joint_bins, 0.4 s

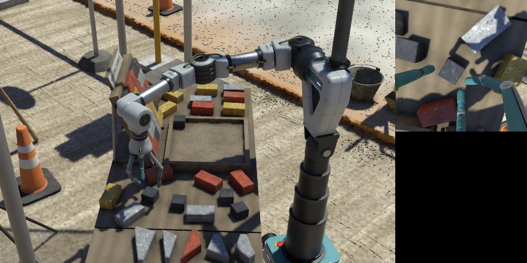R joints 86 10 -91 40 -92 85 -111, 701 -34 935, 0 0 -100, 78 -62 0, 51, tips 0 -65 199, 13 8 199, -14 8 200. Torso joints 407. Base. Camera 931 1558 2288, -22 -79 -58, -96 27 0

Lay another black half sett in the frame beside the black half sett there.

119 126 126 122 125 118 130 74 128 128 128 128 128 128 128 128 128 128 128 128 128
